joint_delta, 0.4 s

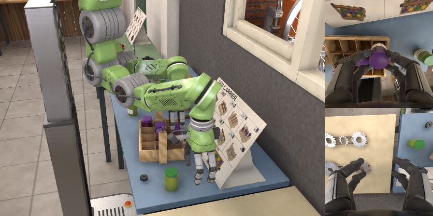R joints 60 -12 82 45 116 153 -34, 296 -569 240, 0 0 -100, 0 100 0, 66, tips 18 -41 147, 18 41 147, -18 41 147, -18 -41 147. L joints -56 -1 54 53 129 136 -95, 339 -182 147, 0 1 -100, -17 -99 -1, 27, tips 19 21 145, 18 -22 146, -18 -21 145, -18 21 145. Torso joints 800. Base. Camera 31 -1246 841, 20 85 -48, 97 -23 -1

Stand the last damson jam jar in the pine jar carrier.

R500499500500500500500499t500500500i500500500m500500500r500500500 L500516419514562407562485t499482493i500527489m500524490r500474489 B500500500
